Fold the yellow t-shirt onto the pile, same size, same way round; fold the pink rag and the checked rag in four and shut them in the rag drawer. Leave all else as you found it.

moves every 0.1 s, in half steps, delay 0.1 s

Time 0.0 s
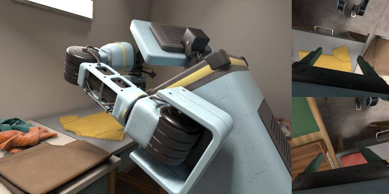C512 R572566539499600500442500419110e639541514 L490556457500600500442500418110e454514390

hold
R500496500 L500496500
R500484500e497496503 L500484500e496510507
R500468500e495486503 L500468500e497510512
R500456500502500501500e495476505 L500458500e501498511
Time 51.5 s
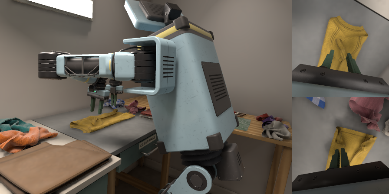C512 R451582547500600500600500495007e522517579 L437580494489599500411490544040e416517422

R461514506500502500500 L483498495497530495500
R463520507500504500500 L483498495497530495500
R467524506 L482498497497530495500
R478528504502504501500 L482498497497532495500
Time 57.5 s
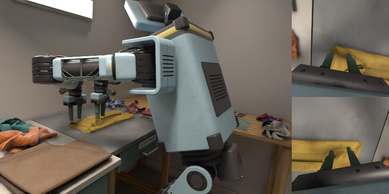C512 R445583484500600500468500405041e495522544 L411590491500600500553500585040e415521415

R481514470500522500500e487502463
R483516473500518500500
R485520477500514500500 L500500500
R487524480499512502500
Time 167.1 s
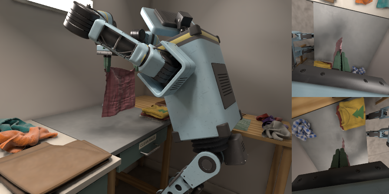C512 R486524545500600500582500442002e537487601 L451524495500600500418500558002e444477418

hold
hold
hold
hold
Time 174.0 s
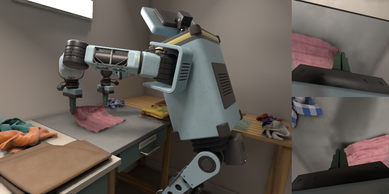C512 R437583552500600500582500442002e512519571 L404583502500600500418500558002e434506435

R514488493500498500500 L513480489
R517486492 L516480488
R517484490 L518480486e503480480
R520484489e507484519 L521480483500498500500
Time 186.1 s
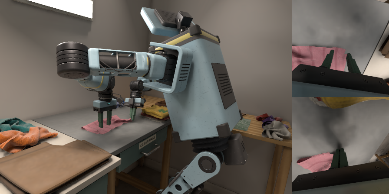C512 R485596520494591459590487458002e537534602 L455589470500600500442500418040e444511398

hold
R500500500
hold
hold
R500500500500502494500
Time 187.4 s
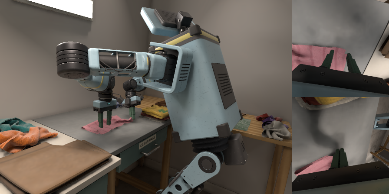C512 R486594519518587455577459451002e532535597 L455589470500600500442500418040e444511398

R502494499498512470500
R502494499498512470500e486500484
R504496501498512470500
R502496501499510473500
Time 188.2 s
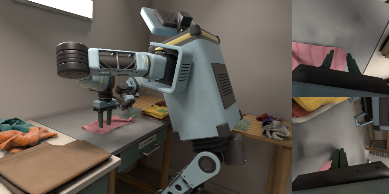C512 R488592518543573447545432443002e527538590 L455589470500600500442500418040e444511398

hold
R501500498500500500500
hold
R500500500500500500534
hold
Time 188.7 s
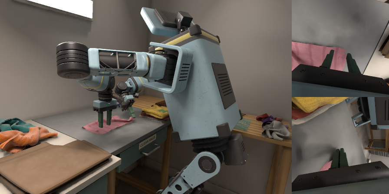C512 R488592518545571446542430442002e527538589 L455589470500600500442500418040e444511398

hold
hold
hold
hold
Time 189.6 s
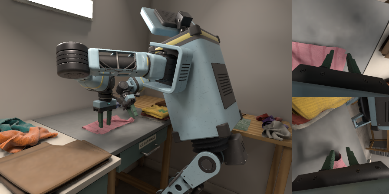C512 R490591520544573447542431441036e528537591 L455589470500600500442500418040e444511397

R509490506512508503500
R504488501516514502500
R503486497520518501500
R503484497522518502500e497462510
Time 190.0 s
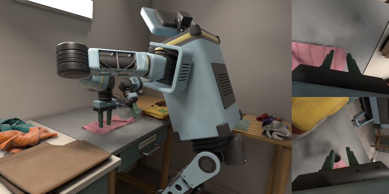C512 R491589521539578451539438432036e530534595 L455589470500600500442500418040e444511397

R503482497522520502500e494456507
R501480496522522502500
R501482496524522502500
R501482496526522503500
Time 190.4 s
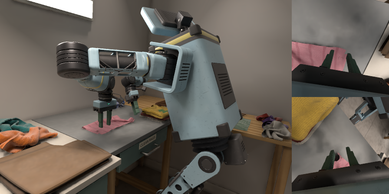C512 R492585520530587460528452417036e529525597 L455589470500600500442500418040e444511398

R501486496526522503500
R499492496524524502500
R497496495522528502500
R497498495518530503500
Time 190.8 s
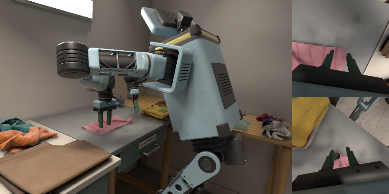C512 R492583520522594473513470406036e526517595 L455589470500600500442500418040e444511398

R495498495515532504500
R496500493515534504500
R494500492514532504500e488472484
R492500490514530504500
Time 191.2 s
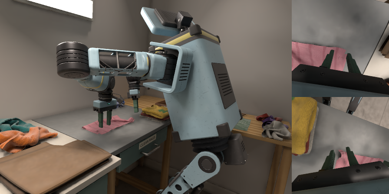C512 R491583518513597480490481402036e525512593 L455589470500600500442500418040e444511398

R492500492514530504500
R492500490514530504500
R492500492514528504500
R492500490512526503500
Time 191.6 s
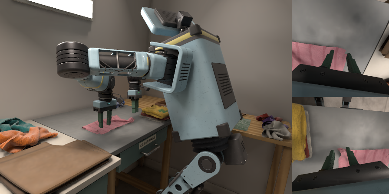C512 R489583516507599488469490405036e522507589 L455589470500600500442500418040e444511398

R492500492512526503500
R492500492512524503500
R492500492510522503500
R492500492508518502500
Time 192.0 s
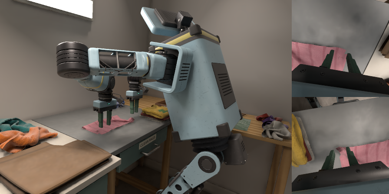C512 R488583514502600495452497412036e518505584 L455589470500600500442500418040e444511398

R493500494508516502500
R495500495506514502500
R497500497
hold
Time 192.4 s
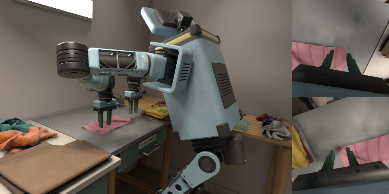C512 R486583513501600500442500418036e516503580 L455589470500600500442500418040e444511398

hold
hold
R493508504500498500504 L500504500500498500500
R483518508 L500510500
R481526509501496502500e495512495 L501516502499498502500
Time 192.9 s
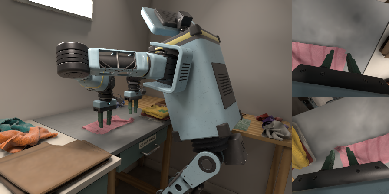C512 R486583513501600500443500418036e516504580 L455589470500600500443500418040e444511398

R483530508501494502500e495514495 L501520502499498502500
R490536506e496518493 L501520502500496500500
R498538501e497520495 L499518502
R500534500e497518495 L499516502502498501500
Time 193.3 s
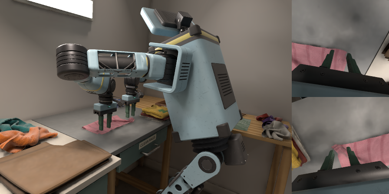C512 R482590515500600501445500416040e515507579 L456593470500600500444500417040e443512399

R501528498 L502514501500498500500
R500514500
R500506500 L500502500
hold
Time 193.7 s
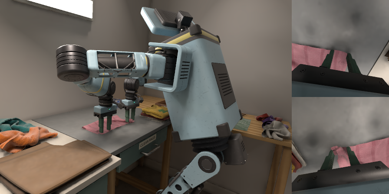C512 R482596515500600500445500416040e515511578 L456596471500600500446500416040e443513400

hold
R500500500 L500502500
R500502500 L500504500
R500506500 L500504500
R500506500 L500504500
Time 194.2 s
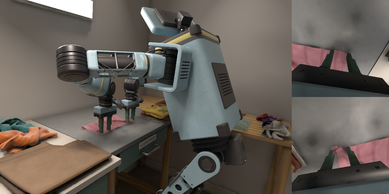C512 R482596515500600500445500416040e515511578 L456596471500600500446500416040e443513400

R500506500 L500506500
R500506500 L500506500
R500506500 L500506500
R500506500 L500504500
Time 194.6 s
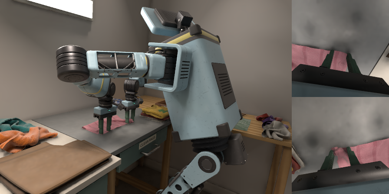C512 R482597515500600500445500416040e515512578 L455597471500600500446500416040e443514401

R500506500 L500504500
R502506501 L500504500
L500504500
R500504500
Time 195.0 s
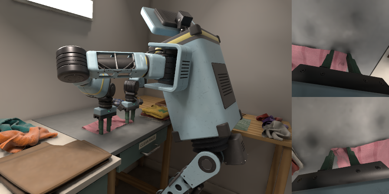C512 R482598515500600500445500416040e515512578 L455598471500600500446500416040e443514401

hold
hold
R500504500500498500496 L500504500500500500496
L502504501
R499506498500500500496 L503504503500500500496
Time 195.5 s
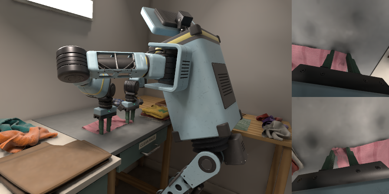C512 R482598515499600500446500416036e515512578 L456598471500600500446500416036e443514401

R495506495 L503504503500500500496
R495504495501500498496 L503504505500500500496
R495504495 L503504505498500499496
R495506495498500499496 L503504505498500499496
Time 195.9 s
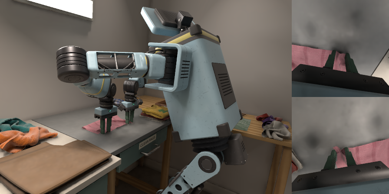C512 R481598514500600500446500416028e514513577 L456598472500600501446500416028e442514401

R495506495 L503506505500500500496
R495504495500500500496 L503504505500500500496
L501504502500500500496
R499506498501500498496 L500506500500500500496
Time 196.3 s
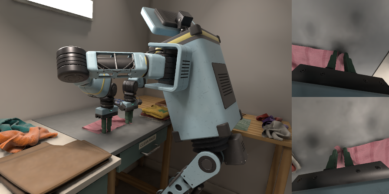C512 R480598513500600500446500416020e514513576 L457598473500600500446500416020e442514403

L500506500500500500496
R500506500500500500496 L500504500498500499496
L501504498498500499496
R500506500500500500497 L499506498500500500496
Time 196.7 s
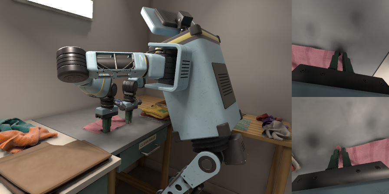C512 R480598512500600500446500416013e514513576 L457598473500600500445500416012e441514403

L499506498500500500497
R502506501501500498497 L499506498498500499497
hold
R500506500501500498497 L499506498500500500497
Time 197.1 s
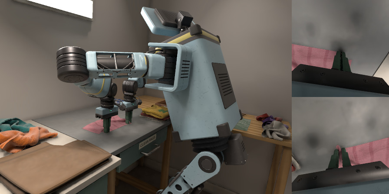C512 R480598512500600500446500416011e514513576 L457598473500600500445500416004e442514403

R500506500500500500497
R500506500500500500497 L499504498
R502504501501500498497
R502504501501500498497
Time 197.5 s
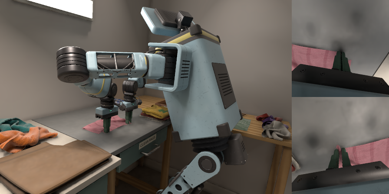C512 R480598512500600500446500416011e514513576 L457598473500600501445501416002e442514403

L499504498498500499504
R499506502500500500497
hold
hold
R498492501 L496494501
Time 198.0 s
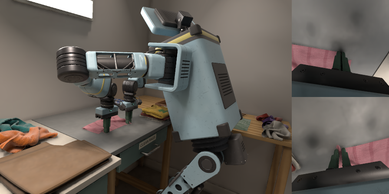C512 R480598512500600500446500416011e514513576 L457598473500600500445500416002e442514403

R493480502 L493480502498498499500
R488468505502500501497 L490468506
R488460507 L488462507
R483456510 L483460508
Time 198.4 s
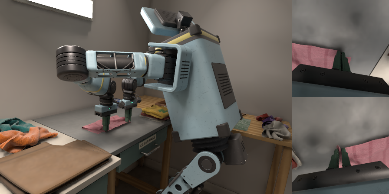C512 R479594513500600500446500416010e514511576 L456594474500600500446500416002e442513403

R476456512 L478458511500498500500
R473458516 L475458516
R468458518500498500500 L470458519500498500500
R465458522 L466460520
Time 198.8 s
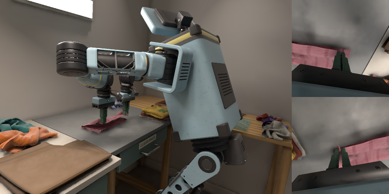C512 R474585515500600501446501416010e515507577 L451585476500600500447500415002e442510403

R461462523500498500500e502480501 L463464523500498500500
R456466525e501484498 L460466525e492480521
R453470529500498500500e499490496 L458470526e492480523
R452474531e498496493 L455474527499498502500e491484525
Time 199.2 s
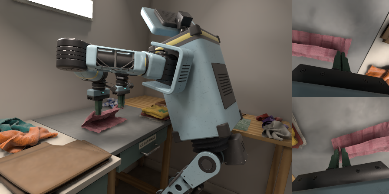C512 R466576520500600500447500415010e515503577 L444577481500600500448500415002e441506406

R450480530e496500491 L455480529e491488527
R450488530500498500500e495504488 L455484529
R450494530e490510483 L455488529500498500500
R452498531e491510481 L455494529
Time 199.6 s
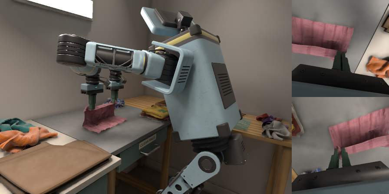C512 R455572527500600500448500415010e514503575 L434572487500600499448499414002e439503412

R452502531 L455500529
R455506529500498500500 L457504528502498501500
R458512526 L460506525
R463514523 L463508521
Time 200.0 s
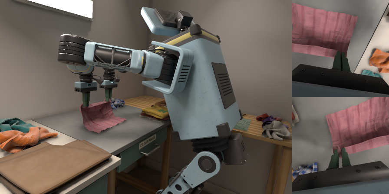C512 R445572533501600500449500414010e512506570 L424572493500600500449500414002e437503418

R466516520 L468512518
R471514517 L473512516
R478512513 L480510513
R487508509 L488506507
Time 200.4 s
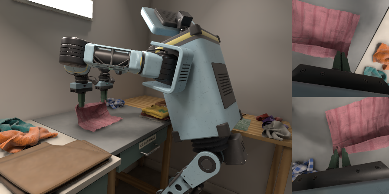C512 R438574537501600500449500414010e509511564 L417574497500600500450500414002e435504424

L495502503
R500500500501498502500
hold
R500500500500500500500
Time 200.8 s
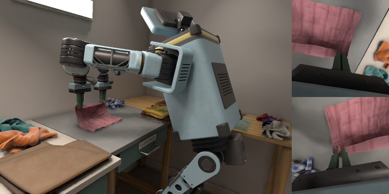C512 R436575538500600500450500414010e509512562 L415574498500600500450500414002e435505425

hold
hold
R507498496 L507498496498498499500
R513496491 L513494491
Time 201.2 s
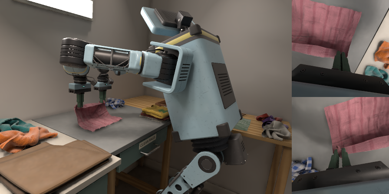C512 R436575538500600500450500414010e509512562 L415575498500600500450500414002e435505425

R515494490498498501500 L518492486
R518496486 L521494485500498500500
R523496485e505484520 L526496482e504492478
R524498481 L530496481e506488479
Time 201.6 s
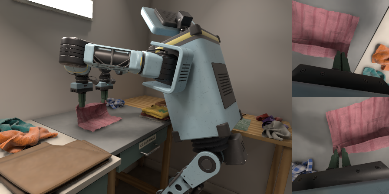C512 R439575536500600499451499413010e510510567 L419573495500600499451499413002e436504422

R528500481501498498500 L533498478501498498500e506494477
R528502479 L533500478e506504471
R531506477500498500500 L533508476500498500500e506508471
R533508476 L536510474e507504473
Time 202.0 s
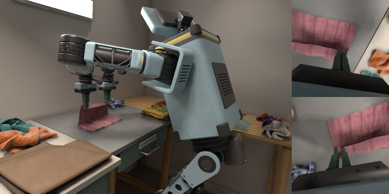C512 R445575532500600500452500413010e511508570 L426573491500600500452500412002e437503417

R531508475500498500500 L535508476500498500500
R533518476 L538518475
R531524477 L536524474498498499500
R530522479500498500500 L535526476500496500500
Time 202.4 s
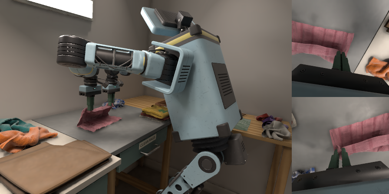C512 R452577527500600500453500412010e513507573 L434576486500600500453500412002e439504411

R530526479 L533530478
R528530479500498500500 L530532479
R524532481500498500500 L528534481
R521532483498498499500 L523534483500498500500
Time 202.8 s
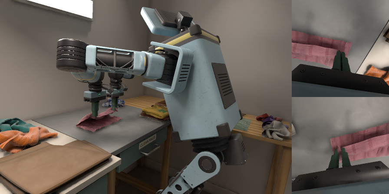C512 R459583522500600500454500411010e513509574 L441582481500600500454500411002e440508407

R518532486e499510498 L520534487
R518532488500498500500 L518536488500498500500
R513530489 L515536490
R511530490 L511532490500498500500e499508502
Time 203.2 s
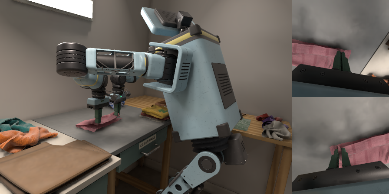C512 R463590519500600500455500411010e513512574 L445589478500600500456500410002e441511405

R508524494 L508528494
R507522496500498500500 L507522498
R502512499 L504512499
L501504498
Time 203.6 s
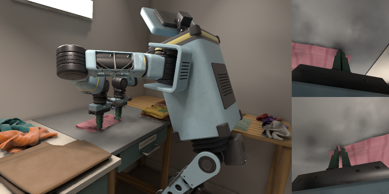C512 R465596518500600500456500410010e513515573 L447596476500600500456500410002e440513405

hold
hold
R500500500
R500500500500500500540 L500500500500500500540
R503500503500500500540 L497500497500500500540
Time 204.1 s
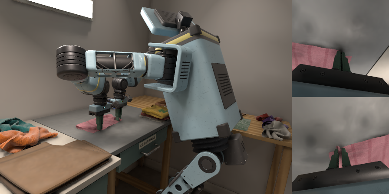C512 R465596518500600500456500410010e513516573 L448596476500600500456500410002e441513405

R506500508500502500538 L494500492500500500540
R507500514 L493500488500500500533
R508500515 L492500485
R508498515 L492500483
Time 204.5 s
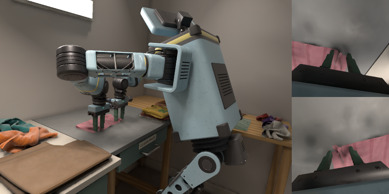C512 R466596519500600500456500410055e513515575 L447596475500600500456500410046e441513404

R508496515 L492498485
R505492512 L495492488
R502486509 L496484493
R501474504 L499474498
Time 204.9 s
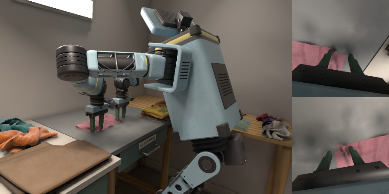C512 R467595523500600500455500411055e515514578 L445595472500600500456500410051e443513400

R502464501e501472502 L501464498
R500458500 L500456500
R500456500 L500454500
R500458500 L500460500
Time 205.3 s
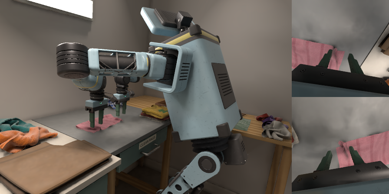C512 R467588523500600500455500411055e515509579 L445588471500600500456500410051e444511398

R500466500 L498468499
R498480499 L500482500
hold
hold
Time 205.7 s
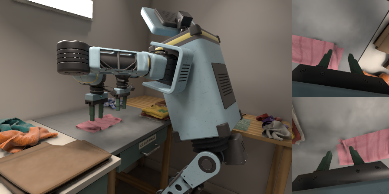C512 R467581523500600500455500411055e516506580 L445581471500600500456500410051e445509396

hold
R500508494500498500494 L506504510500500500494
R500516485 L511510522e487496525
R497522481 L515518529502500501494e483494531
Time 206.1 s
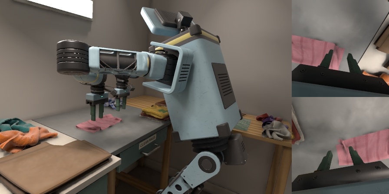C512 R467582522500600500456500410049e516506580 L446582473500600500456500410045e445509397

R496526482502500501494 L515524531e482500535
R500534484501500498500 L514530524501500498494
R497530489500500500494 L510530517
R499534496 L504534509500500500497
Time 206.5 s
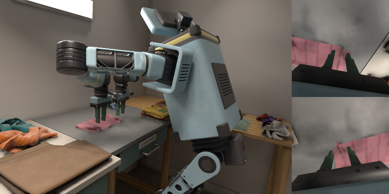C512 R467588518501600500456500410037e514510576 L449587478501600500456500410033e441509404

R500534500500500500494e498514493 L501536502
R500528500 L500532500
R501522498 L500526500
L500516500
